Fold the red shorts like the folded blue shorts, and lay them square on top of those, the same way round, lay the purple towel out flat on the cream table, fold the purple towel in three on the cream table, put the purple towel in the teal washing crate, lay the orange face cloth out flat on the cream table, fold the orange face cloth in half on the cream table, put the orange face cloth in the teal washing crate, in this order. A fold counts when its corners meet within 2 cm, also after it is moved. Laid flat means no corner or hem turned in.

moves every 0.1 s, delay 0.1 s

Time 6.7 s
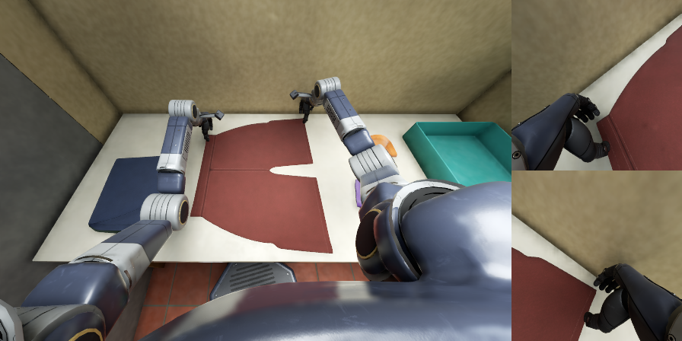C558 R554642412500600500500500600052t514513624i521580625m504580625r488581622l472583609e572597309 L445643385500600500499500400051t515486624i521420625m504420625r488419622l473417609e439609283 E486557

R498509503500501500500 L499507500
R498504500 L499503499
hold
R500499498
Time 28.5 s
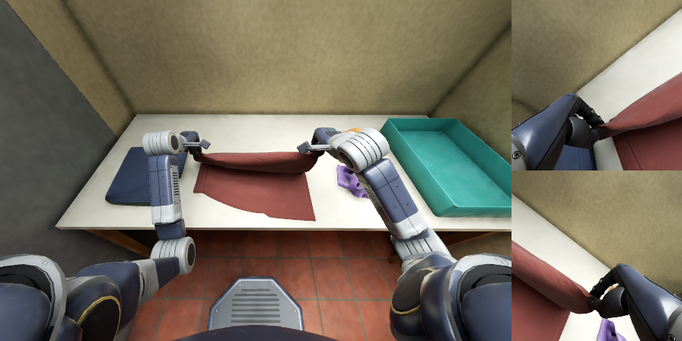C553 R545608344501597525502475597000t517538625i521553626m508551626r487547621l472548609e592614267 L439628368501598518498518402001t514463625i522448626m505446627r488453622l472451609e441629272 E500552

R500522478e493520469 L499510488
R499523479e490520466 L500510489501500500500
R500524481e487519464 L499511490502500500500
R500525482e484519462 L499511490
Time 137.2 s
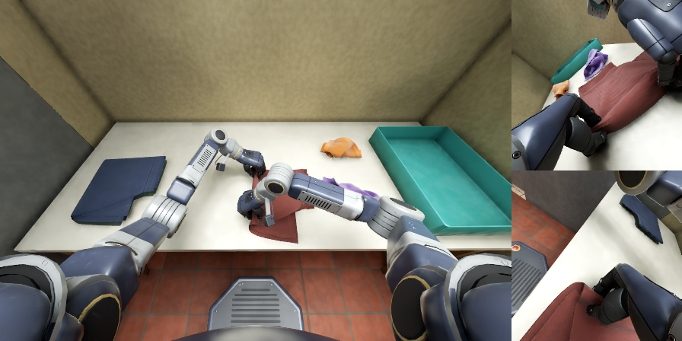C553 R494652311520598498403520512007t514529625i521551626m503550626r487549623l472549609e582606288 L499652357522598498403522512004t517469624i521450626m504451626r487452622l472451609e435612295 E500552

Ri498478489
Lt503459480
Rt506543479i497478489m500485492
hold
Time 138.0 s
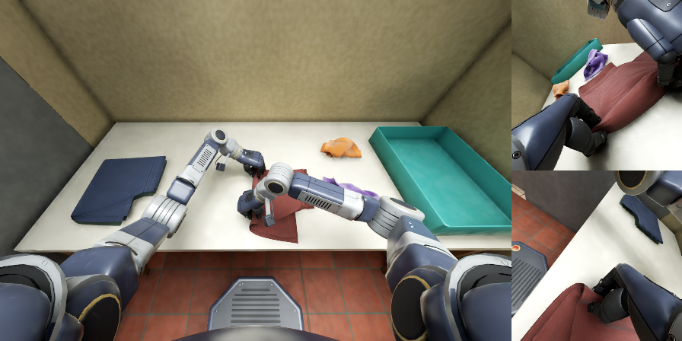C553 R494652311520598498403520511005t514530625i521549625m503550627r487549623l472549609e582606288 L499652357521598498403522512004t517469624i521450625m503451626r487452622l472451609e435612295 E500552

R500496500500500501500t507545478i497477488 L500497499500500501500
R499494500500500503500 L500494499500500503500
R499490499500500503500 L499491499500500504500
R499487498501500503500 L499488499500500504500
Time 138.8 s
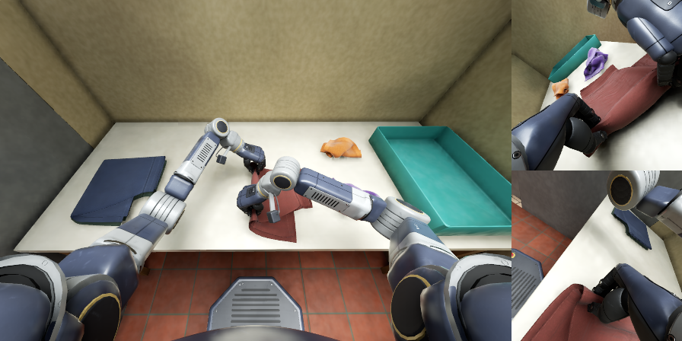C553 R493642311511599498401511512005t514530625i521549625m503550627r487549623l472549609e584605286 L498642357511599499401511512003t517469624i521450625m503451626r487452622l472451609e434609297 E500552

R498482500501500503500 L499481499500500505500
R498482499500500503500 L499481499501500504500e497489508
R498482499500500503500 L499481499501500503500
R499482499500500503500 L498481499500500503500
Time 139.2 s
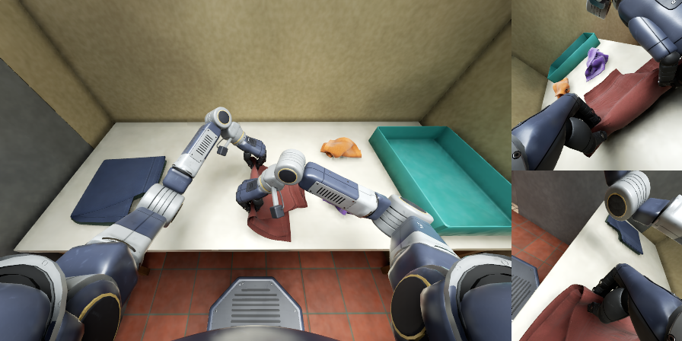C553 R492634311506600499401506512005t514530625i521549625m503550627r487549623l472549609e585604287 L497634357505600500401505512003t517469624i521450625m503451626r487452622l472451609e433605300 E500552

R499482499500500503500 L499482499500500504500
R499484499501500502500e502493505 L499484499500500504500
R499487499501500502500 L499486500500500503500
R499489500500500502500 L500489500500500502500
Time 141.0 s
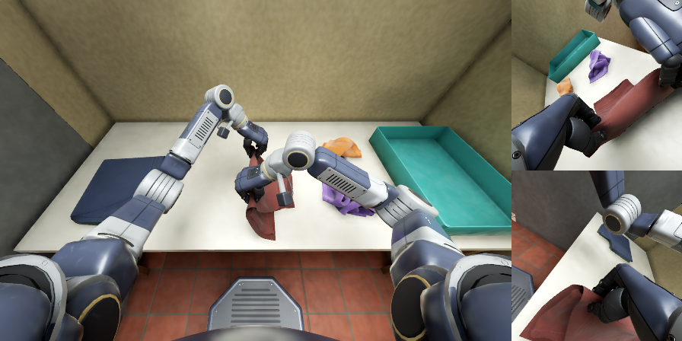C553 R491619312500600500401500510004t514530625i521549625m503550627r487549623l472549609e585598291 L496620358496600500401496510003t517469624i521450625m503451626r487452622l472451609e434597305 E500552

R500484500500498500500 L499483500500498501500
R500482501 L500481500500498502500
R501482501500498500500 L499481501500498502500
R500482501500498500500e499487508 L499482502500498501500
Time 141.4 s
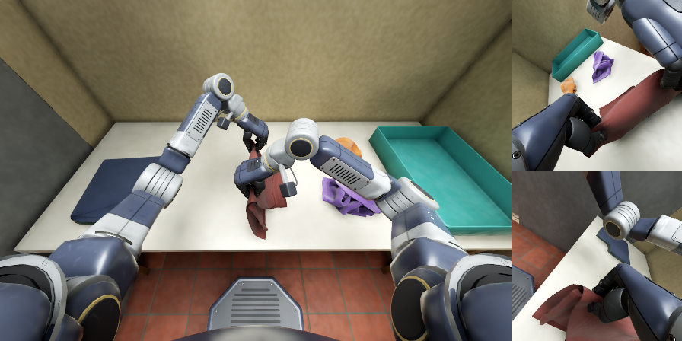C553 R492612312500600500400500507004t514530625i521549625m503550627r487549622l472549609e584594294 L496612358494600500400494507003t517469624i521450625m503451626r487452622l472451609e435593307 E500552

R500483502500498500500e499487508 L499483502500498501500
R500484502500498500500 L499484502500498502500
R500484502500498500500 L499484502500498502500
R500485502500498500500 L499485502501498501500
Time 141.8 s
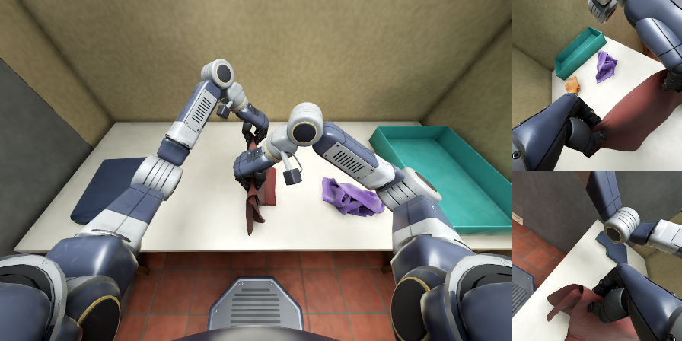C553 R492605314500600500400500504004t514530625i521549625m503550627r487549622l472549609e583589298 L496605360491600499400491504003t517469624i521451625m503451626r487452622l472451609e436588310 E500552

R500486503500498500500 L498486502501498501500
R499487503500498500500 L497487503500498502500
R498488504501498500500 L496487504500498502500
R498488504500498500500 L495488505500498502500
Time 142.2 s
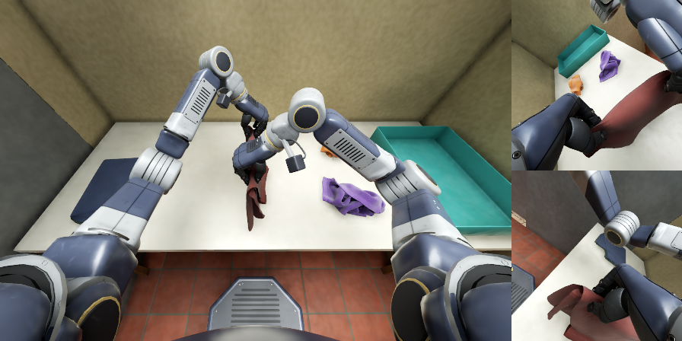C553 R491599316500600500400500501004t514530625i521549625m503550627r487549622l472549609e582585300 L495599362489599500401489501003t517469624i521451625m503451626r487452622l472451609e437584311 E500552

R497488506500498500500 L493488506500498502500
R496489507500498500500 L492488506500498501500
R495490507500498500500 L490489507500498501500
R494489508501498500500 L489490508501498502500
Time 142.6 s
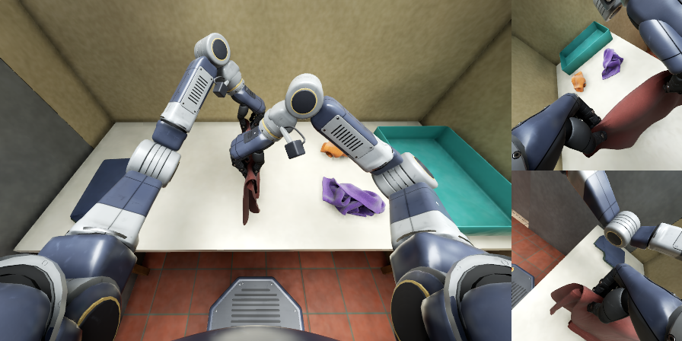C553 R490595319500600500400500498004t514530625i521549625m503550627r487549622l472549609e579582303 L491595365487599499401487498003t517469624i521451625m503451626r487452622l472451609e437578313 E500552

R493490509501498500500 L488490509501498502500
R493491509500498500500 L487490509500498501500
R493492509500498500500e492490506 L488492509500498501500
R494493508 L489493508501498502500
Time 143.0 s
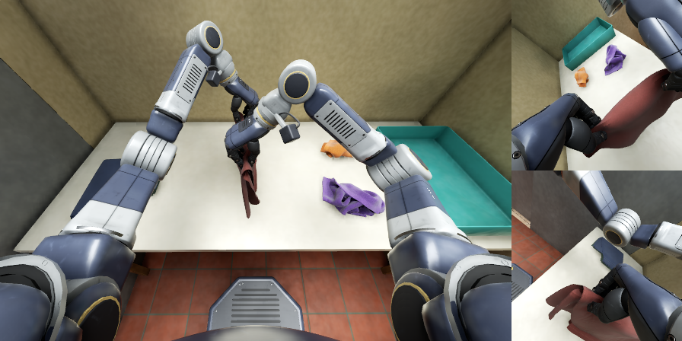C553 R487591324500600500400500494004t515530625i521549625m503550627r487549622l472549609e575578306 L486591370485599499401485495003t517469624i521451625m503451626r487452622l472451609e437573314 E500552

R495495506500499500500 L491494506
R496496505 L492495505500499501500
R497497503 L494497503
R498497502501499500500 L496498502
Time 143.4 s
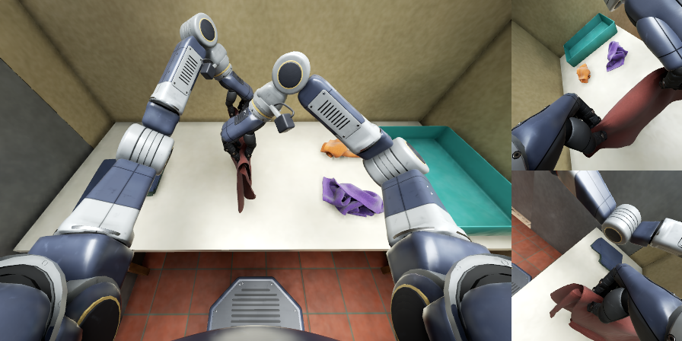C553 R485589327500600500400500493004t515530625i521549625m503550627r487549622l472549609e573576307 L482589373483599499402483493003t517469624i521451625m503451626r487452622l472451609e436570314 E500552

hold
R500499499500500500500
hold
hold
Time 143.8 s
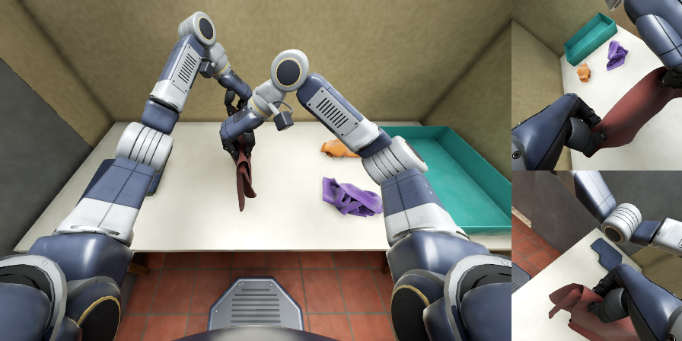C553 R485589327501600500400501492004t515530625i521549625m503550627r487549622l472549609e572575307 L482589374483599499402483493003t517469624i521451625m503451626r487452622l472451609e436569314 E500552

L500499498500499500500
hold
R501499498
hold
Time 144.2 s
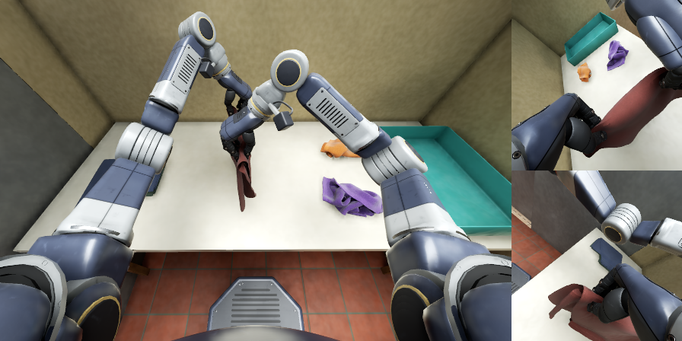C553 R485589327501600500400501493004t515530625i521549625m503550627r487549622l472549609e572576307 L482589373484599498402483493003t517469624i521451625m503451626r487452622l472451609e436569314 E500552

hold
hold
hold
hold
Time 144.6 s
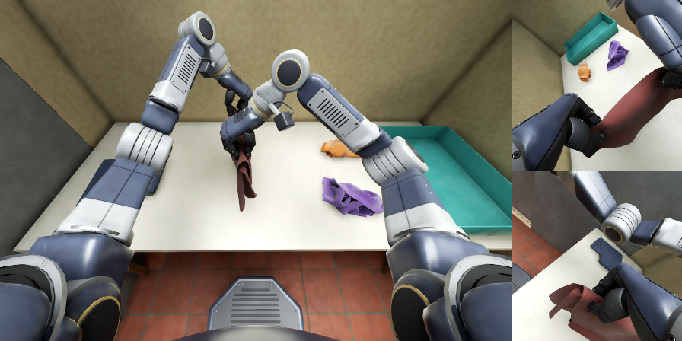C553 R485589327500600500400500493004t515530625i521549625m503550627r487549622l472549609e572576307 L482589373484599498402483493003t517469624i521451625m503451626r487452622l472451609e436569314 E500552

hold
hold
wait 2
B500501500
B500506500
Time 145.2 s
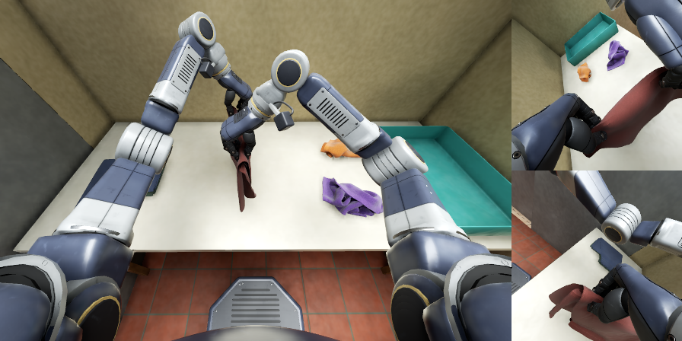C553 R485589327500600500400500493004t515530625i521549625m503550627r487549622l472549609e572576307 L482589373484599498402483493003t517469624i521451625m503451626r487452622l472451609e436569314 E500552

B500515500
B500526500
L495499499 B500535500
B500543500
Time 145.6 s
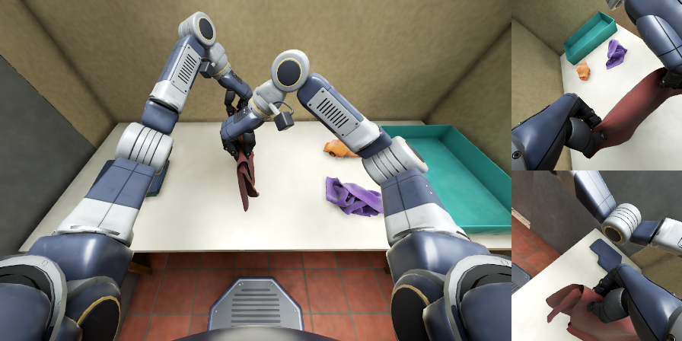C553 R484589327500600500400500493004t515530625i521549625m503550627r487549622l472549609e571575307 L481589373483599498402483493003t517469624i521451625m503451626r487452622l472451609e435569314 E500552

B500551501
B500557501
B500560500
B500563500
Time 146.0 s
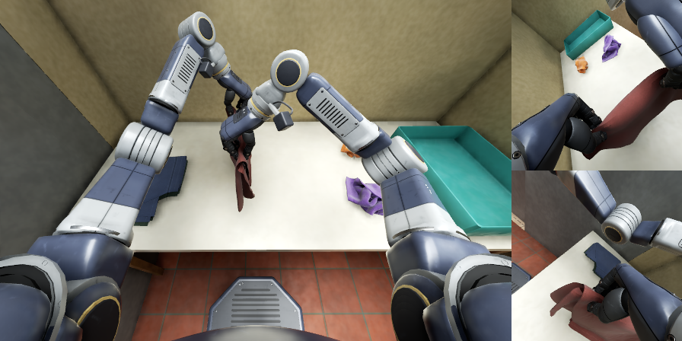C553 R485589327500600500400500493004t515530625i521549625m503550627r487549622l472549609e572576307 L482589374483599498402483493003t517469624i521451625m503451626r487452622l472451609e436569314 E500552

B500565500
B500564500
B500562501
B500558501
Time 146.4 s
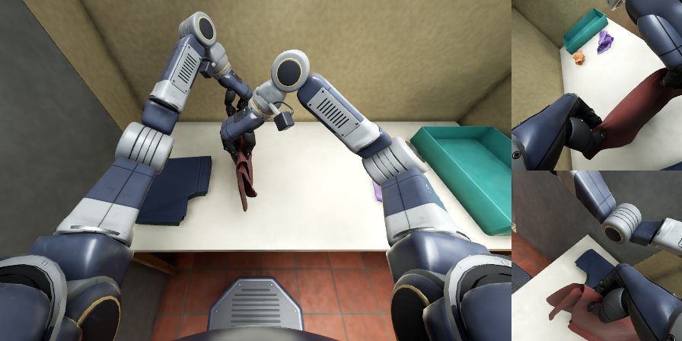C553 R485589327501600500400501493004t515530625i521549625m503550627r487549622l472549609e569576307 L482589374484599498402484493003t517469624i521451625m503451626r487452622l472451609e433569314 E500552

B500553500
B500547500
B500539500
B500530500
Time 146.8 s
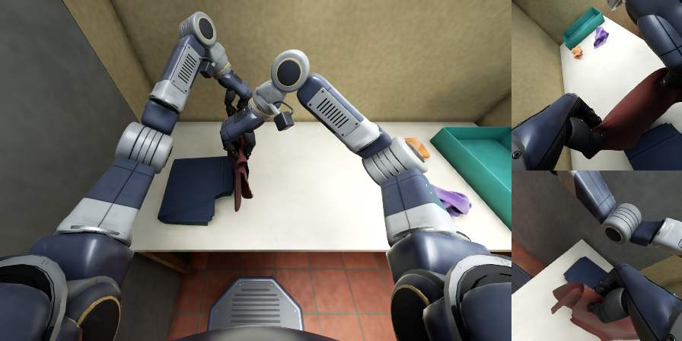C553 R486589327501600500400501493004t515530625i521549625m503550627r487549622l472549609e574576307 L482589374484599498402484493003t517469624i521451625m503451626r487452622l472451609e438569314 E500552

B500521500
B500511500
hold
hold
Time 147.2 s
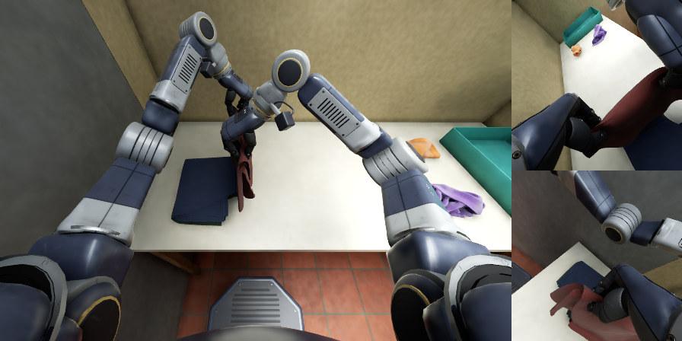C553 R486589327501600500400501493004t515530625i521549625m503550627r487549622l472549609e574576307 L482589374484599498402484493003t517469624i521451625m503451626r487452622l472451609e438569314 E500552

hold
hold
hold
hold
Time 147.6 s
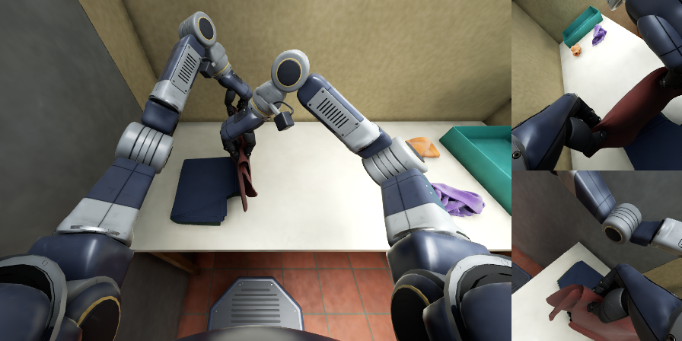C553 R485589327500600500400500493004t515530625i521549625m503550627r487549622l472549609e572576307 L482589374483599498402483493003t517469624i521451625m503451626r487452622l472451609e436569314 E500552

hold
hold
hold
hold
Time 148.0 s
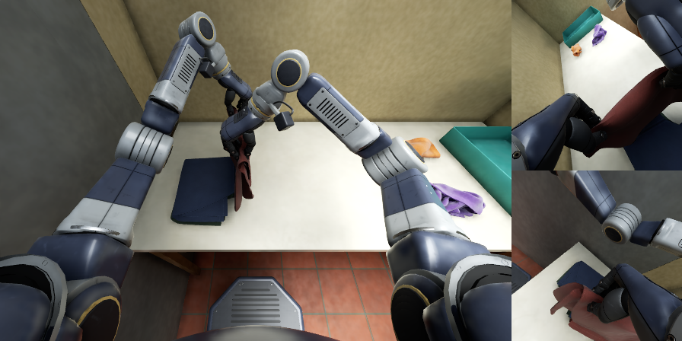C553 R485589327500600500400500493004t515530625i521549625m503550627r487549622l472549609e572576307 L482589374484599498402483493003t517469624i521451625m503451626r487452622l472451609e436569314 E500552

hold
hold
hold
hold
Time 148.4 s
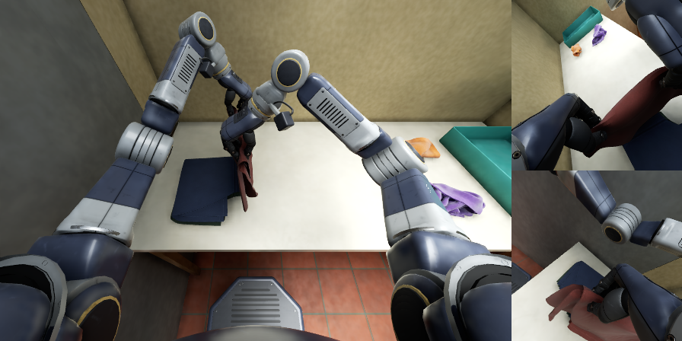C553 R485589327501600500400501493004t515530625i521549625m503550627r487549622l472549609e572576307 L482589374484599498402483493003t517469624i521451625m503451626r487452622l472451609e436569314 E500552

hold
hold
hold
hold
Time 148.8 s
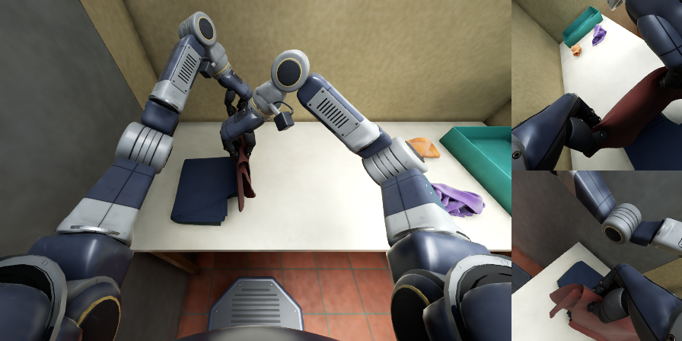C553 R485589327500600500400500493004t515530625i521549625m503550627r487549622l472549609e572576307 L482589374484599498402483493003t517469624i521451625m503451626r487452622l472451609e436569314 E500552

hold
hold
hold
hold
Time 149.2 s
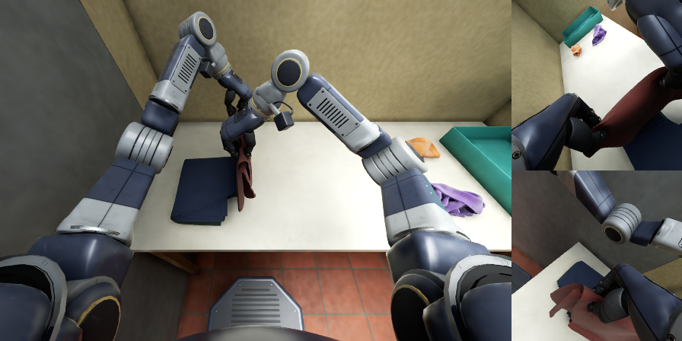C553 R485589327501600500400500493004t515530625i521549625m503550627r487549622l472549609e572576307 L482589374484599498402483493003t517469624i521451625m503451626r487452622l472451609e436569314 E500552

hold
hold
hold
hold
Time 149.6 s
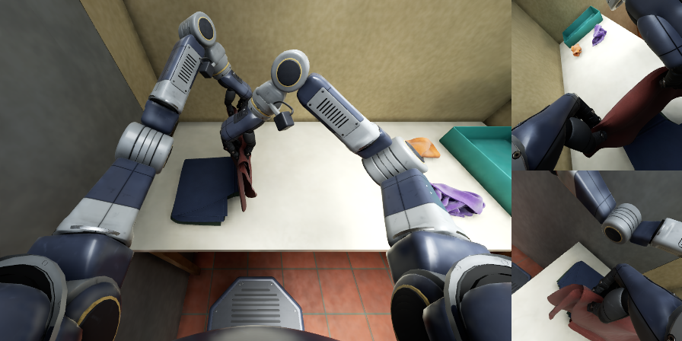C553 R485589327500600500400500493004t515530625i521549625m503550627r487549622l472549609e572576307 L482589374484599498402483493003t517469624i521451625m503451626r487452622l472451609e436569314 E500552

hold
hold
hold
hold
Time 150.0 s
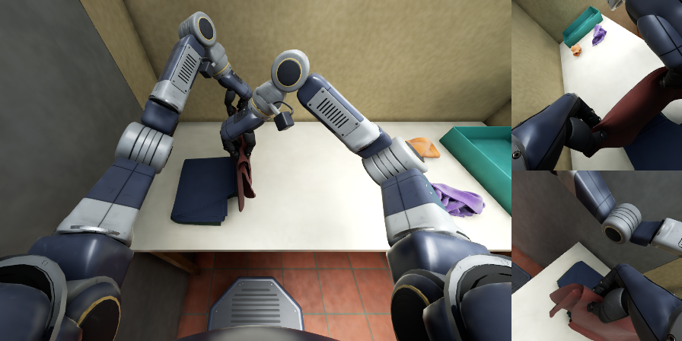C553 R485589327500600500400500493004t515530625i521549625m503550627r487549622l472549609e572576307 L482589374484599498402483493003t517469624i521451625m503451626r487452622l472451609e436569314 E500552

hold
hold
hold
hold
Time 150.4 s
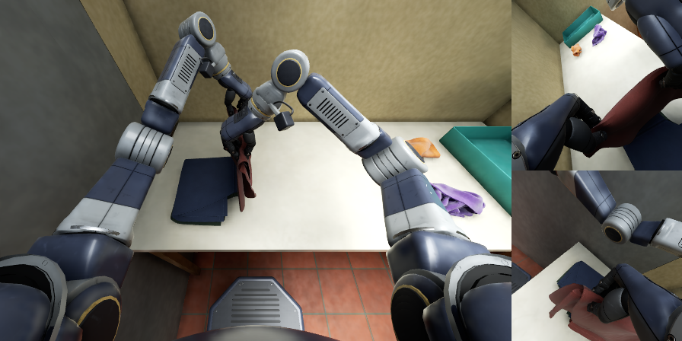C553 R485589327501600500400500493004t515530625i521549625m503550627r487549622l472549609e572576307 L482589374484599498402483493003t517469624i521451625m503451626r487452622l472451609e436569314 E500552

hold
hold
hold
hold
hold
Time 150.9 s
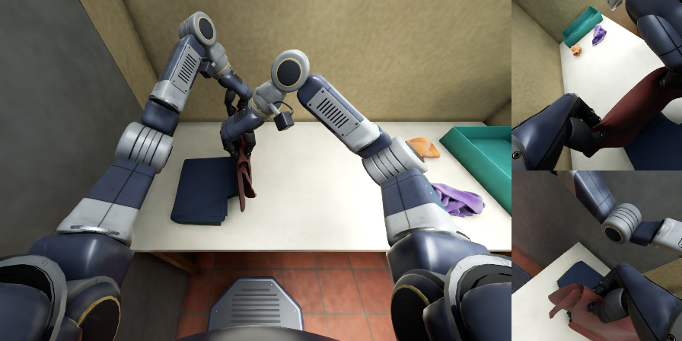C553 R485589327500600500400500493004t515530625i521549625m503550627r487549622l472549609e572576307 L482589374484599498402483493003t517469624i521451625m503451626r487452622l472451609e436569314 E500552

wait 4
R499500498 L499500498
R498502498 L498501497
R496503497 L496503496
R495504496 L495504496
R494505496 L494505496
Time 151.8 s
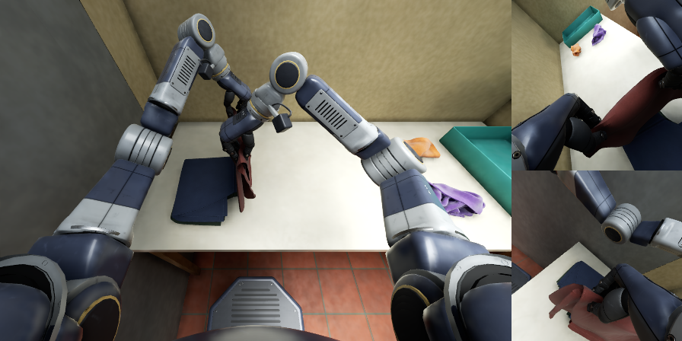C553 R484590327501600500400501493004t515530625i521549625m503550627r487549622l472549609e572576307 L480590373484599498402483493003t517469624i521451625m503451626r487452622l472451609e435571314 E500552

R492507495 L493507496
R491508495 L491508496
R490509496 L490508496
R489509496 L489509496501501500500
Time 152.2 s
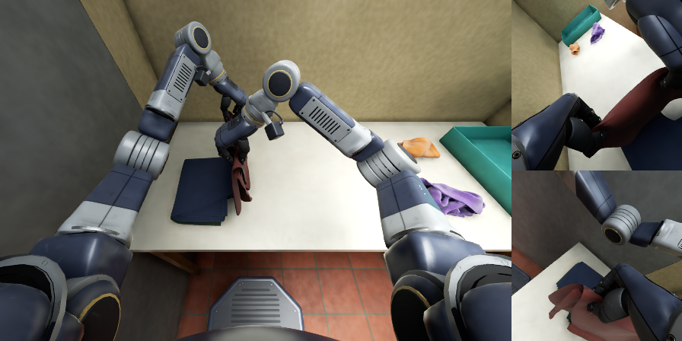C553 R480594325501600500400501493004t515530625i521549625m503550627r487549622l472549609e569578308 L477594372484599499402484493003t517469624i521451625m503451626r487452622l472451609e432575313 E500552

R489508497500501501500 L489509497
R489508497 L489508497
R488508497 L488507497
R488508498 L488508498
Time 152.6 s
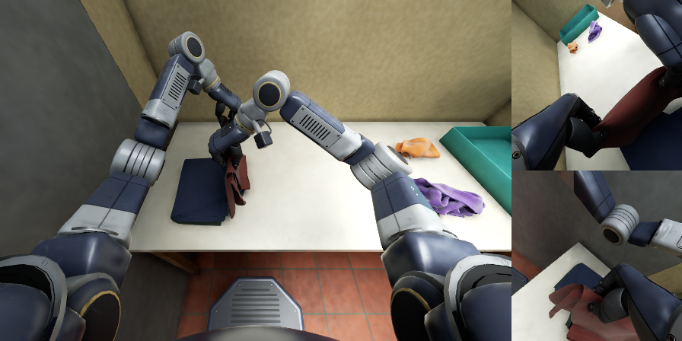C553 R475598325500600500400500493004t515530625i521549625m503550627r487549622l472549609e566581308 L472598371484599500402484493003t517469624i521451625m503451626r487452622l472451609e428580311 E500552

R488508498 L488508498
R488508498 L488508498
R489508498e492499502 L489508498
R490508498 L489508498
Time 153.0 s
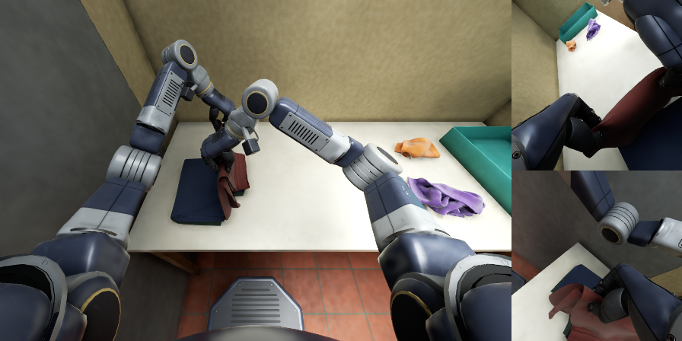C553 R470602325500600500400500493004t515530625i521549625m503550627r487549622l472549609e563581309 L467602371484599499402484493003t517469624i521451625m503451626r487452622l472451609e425583310 E500552

R489508498 L489508497
R489510497 L490509497
R490510497 L490509498
R490509498 L490509498
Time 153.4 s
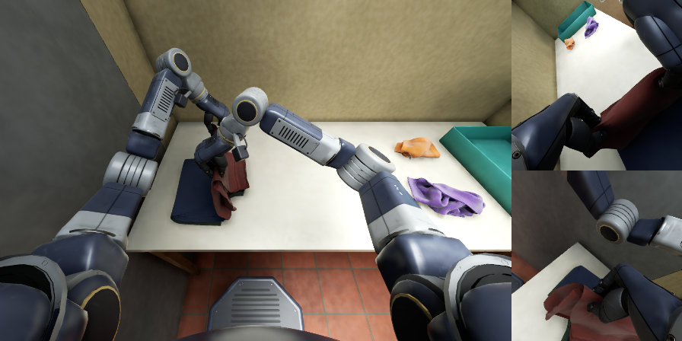C553 R464607324500600500400500493004t515530625i521549625m503550627r487549622l472549609e559583309 L461607370484599499402484493003t517469624i521451625m503451626r487452622l472451609e422586308 E500552

R490509498 L490510498
R491509498 L491509498
R493508498 L493507498
R495506498 L494505498
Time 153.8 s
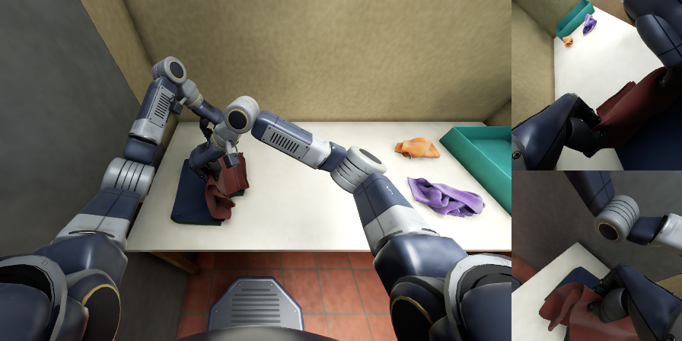C553 R460611324500600500400500493004t515530625i521549625m503550627r487549622l472549609e556585309 L457611370484599499402484493003t517469624i521451625m503451626r487452622l472451609e420588306 E500552

R496504498 L495504499
R497503499 L497503499
R498502499 L498502499
hold
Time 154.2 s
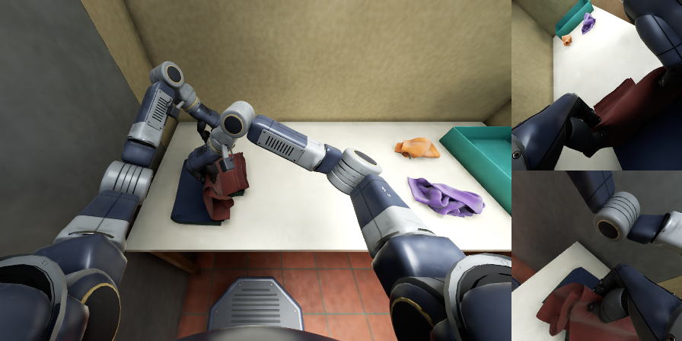C553 R458613324500600500400500493004t515530625i521549625m503550627r487549622l472549609e555585309 L455613370484599499402484493003t517469624i521451625m503451626r487452622l472451609e419589305 E500552

hold
R501500499
hold
hold
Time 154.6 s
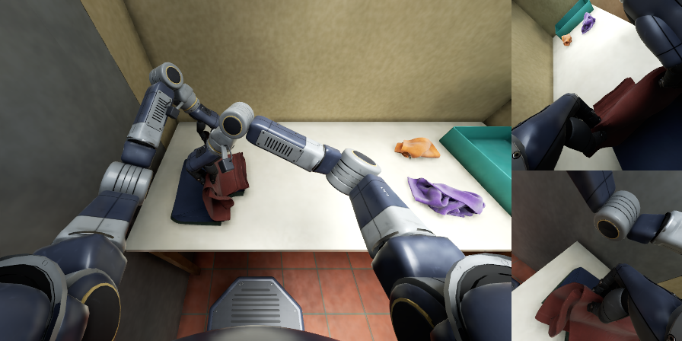C553 R458613324500600500400500493004t515530625i521549625m503550627r487549622l472549609e555585309 L455613370484599499402484493003t517469624i521451625m503451626r487452622l472451609e419589305 E500552

hold
L502499498
R502499499
hold
L501499499
hold
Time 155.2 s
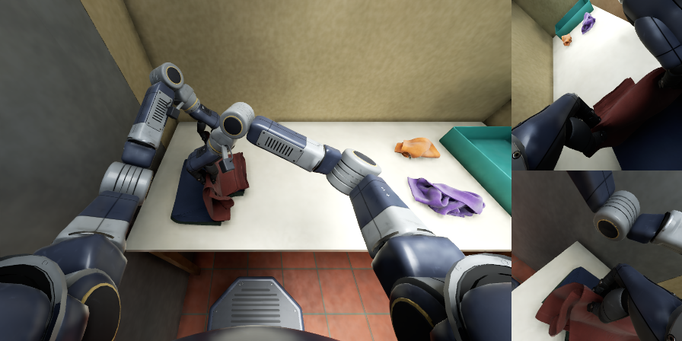C553 R458613324500600500400500493004t515530625i521549625m503550627r487549622l472549609e555585309 L455613370484599499402484493003t517469624i521451625m503451626r487452622l472451609e419589305 E500552

hold
R500500498 L500500499
R498501498 L498501499
R497503498500500499500 L496502498
R496504498 L496503498
R494505498501500499500 L495505498
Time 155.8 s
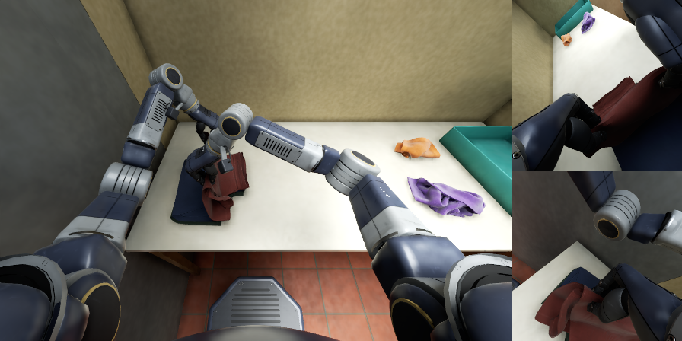C553 R457615324501600500400501493004t515530625i521549625m503550627r487549622l472549609e553586309 L454614370484599499402484493003t517469624i521451625m503451626r487452622l472451609e418590305 E500552

R493506498 L493506498
R491507498 L491507498
R490509498500500499500 L490508498
R490509498 L490509498
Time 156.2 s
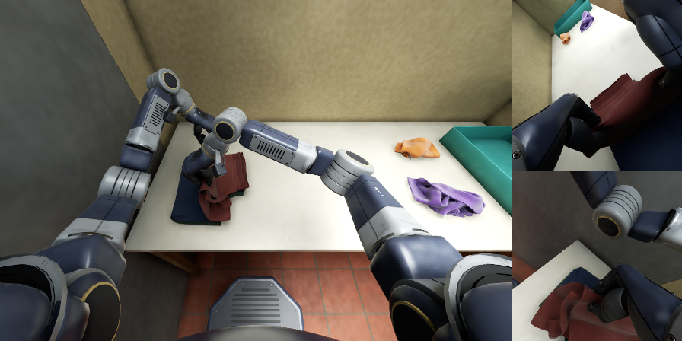C553 R453618323502600500400502493004t515530625i521549625m503550627r487549622l472549609e549586309 L450618370484599499402484493003t517469624i521451625m503451626r487452622l472451609e417592303 E500552

R490509498500500499500e491499500 L490509498
R491509498e491497501 L491508498
R491508498501500499500e490499500 L491508498
R491508498 L491509498
